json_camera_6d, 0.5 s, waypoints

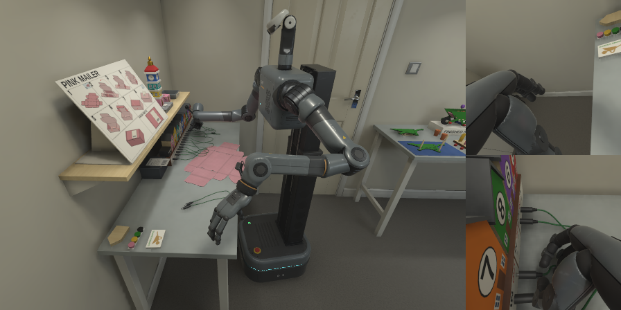R -308 -195 1717, -51 77 39, 40 -19 90, 4, tips 17 31 108, 25 61 109, 6 43 75, -13 40 67. L -17 228 731, 0 86 51, 80 -31 51, 96, tips 17 13 122, 29 -106 123, 6 -107 125, -18 -107 121. Base. Camera 743, 0 -86 -51
{"right": {"position": [-0.308, -0.195, 1.717], "rotation": [-0.763, -0.612, 0.208, 0.399, -0.193, 0.896], "gripper": 0.004, "thumb": [0.017, 0.031, 0.108], "index": [0.025, 0.061, 0.109], "middle": [0.006, 0.043, 0.075], "ring": [-0.013, 0.040, 0.067]}, "left": {"position": [-0.017, 0.228, 0.731], "rotation": [-0.595, -0.406, 0.694, 0.804, -0.305, 0.511], "gripper": 0.096, "thumb": [0.017, 0.013, 0.122], "index": [0.029, -0.106, 0.123], "middle": [0.006, -0.107, 0.125], "ring": [-0.018, -0.107, 0.121]}, "base": [0.000, 0.000, 0.000]}

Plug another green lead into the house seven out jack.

{"right": {"position": [-0.315, -0.183, 1.725], "rotation": [-0.764, -0.611, 0.208, 0.400, -0.195, 0.896], "gripper": 0.001, "thumb": [0.018, 0.034, 0.106], "index": [0.025, 0.056, 0.107], "middle": [0.006, 0.043, 0.074], "ring": [-0.013, 0.040, 0.065]}, "left": {"position": [-0.017, 0.228, 0.731], "rotation": [-0.595, -0.406, 0.694, 0.804, -0.305, 0.511], "gripper": 0.096, "thumb": [0.017, 0.013, 0.122], "index": [0.029, -0.106, 0.123], "middle": [0.006, -0.107, 0.125], "ring": [-0.018, -0.107, 0.121]}, "base": [0.000, 0.000, 0.000]}
